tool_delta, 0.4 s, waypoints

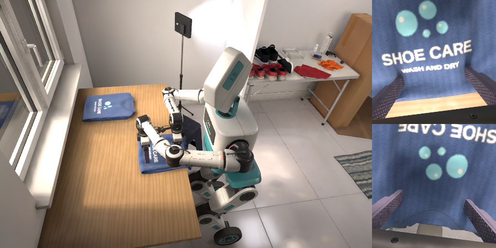R -8 1171 1025, -1 100 0, -18 0 98, 128. L -184 1170 992, 0 100 0, 18 0 -98, 126. Base. Camera 1951, 3 68 73, 100 -5 0

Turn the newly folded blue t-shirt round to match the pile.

R499500484500499500501 L501499483500500500501 B500500500
